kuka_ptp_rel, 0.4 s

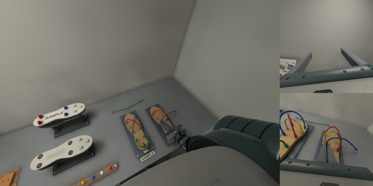R joints -45 18 5 129 1 -27 13, 357 -336 880, 85 0 -53, 4 -100 6, 4. L joints -28 43 67 144 -107 52 23, 428 511 1355, 99 -9 -7, -7 -96 28, 128. Torso joints 878. Base. Head -27 49. Camera 120 -34 1601, 59 -30 -75, -45 -89 0

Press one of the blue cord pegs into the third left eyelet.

R: PTP_REL {A1 0.05, A2 0.29, A3 0.00, A4 0.00, A5 0.34, A6 -0.31, A7 0.16}
R: GRIP(21.4)
L: PTP_REL {A1 0.00, A2 -0.03, A3 -0.05, A4 0.02, A5 -0.05, A6 -0.02, A7 0.00}
